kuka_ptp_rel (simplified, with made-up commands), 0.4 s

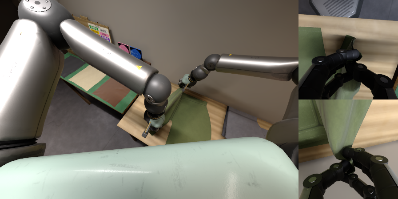R joints 93 56 -115 104 -49 -20 78, 599 -310 886, 41 3 -91, 52 81 26, 2, tips 0 -5 142, 23 0 145, 0 14 149, -23 -12 140. L joints 106 -2 -103 127 -70 5 92, 284 -42 965, 0 1 -100, 59 81 1, 0, tips 0 6 142, 23 8 140, 0 -11 148, -23 5 142. Torso joints 766. Base. Head -5 58. Camera 124 -8 1478, 52 -4 -85, -9 -100 0

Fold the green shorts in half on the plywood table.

R: PTP_REL {A1 0.03, A2 0.95, A3 -0.06, A4 0.90, A5 0.62, A6 -0.77, A7 -0.44}
R: GRIP(0.0)
L: PTP_REL {A1 0.22, A2 -0.75, A3 0.58, A4 -0.22, A5 -0.19, A6 0.45, A7 0.66}
